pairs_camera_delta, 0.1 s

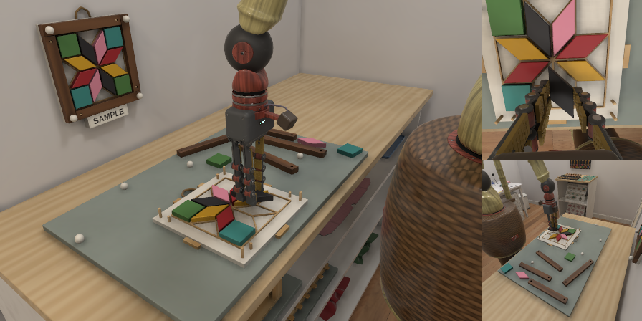R 24 57 732, 4 89 46, 59 -39 71, 32. Base. Camera 477, -4 -89 -46

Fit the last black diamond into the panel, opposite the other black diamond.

position x=+4 y=+11 z=+10 rotation rx=+0.0 ry=+0.5 rz=+0.1 grip=-32 | base forward=+0 left=+0 turn_left=+0.0
